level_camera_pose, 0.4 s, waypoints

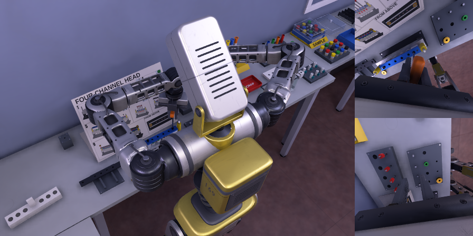R 183 1044 1051, 0 100 0, 56 0 -83, 27. L 14 1016 879, 0 100 0, 99 0 -13, 15. Base. Camera 1216, 2 76 65, 100 -3 0
R546761513500600500556500417027 L503754470500600500599500487015 B500500500

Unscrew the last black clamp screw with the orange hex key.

L503756470500600500595500468000
